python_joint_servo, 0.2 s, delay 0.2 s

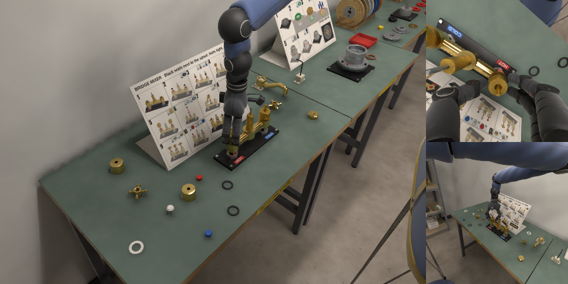R joints 89 45 -113 115 -68 -11 53, 638 -244 111, 0 0 -100, -26 97 0, 41, tips 0 -32 177, 15 32 179, -15 31 178. Torso joints 900. Camera 313 507 844, 34 -64 -69, -88 -47 0
arm.servo_j([1.554, 0.788, -1.978, 2.002, -1.190, -0.189, 0.920])
arm.gripper.move(0.041)
arm.move_thumb(0.000, -0.032, 0.177)
arm.move_index(0.015, 0.032, 0.179)
arm.move_middle(-0.015, 0.031, 0.178)
torso.move(0.900)

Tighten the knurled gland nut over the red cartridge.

arm.servo_j([1.608, 0.776, -2.049, 2.007, -1.136, -0.165, 0.151])
arm.move_thumb(0.000, -0.032, 0.176)
torso.move(0.897)
